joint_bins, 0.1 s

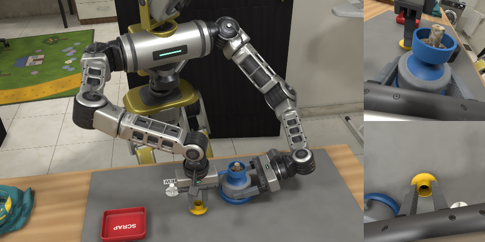R joints 91 18 -107 77 -86 74 -109, 502 -73 36, 0 0 -100, -22 -97 0, 26. L joints 48 24 -49 58 122 -83 87, 483 50 48, -26 -92 -29, -96 27 0, 84. Torso joints 330. Base. Camera 1223 -329 866, -78 25 -58, 34 94 -6

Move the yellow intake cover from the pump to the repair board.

128 128 128 128 128 128 128 105 128 128 128 128 128 128 128 172 128 128 128 128
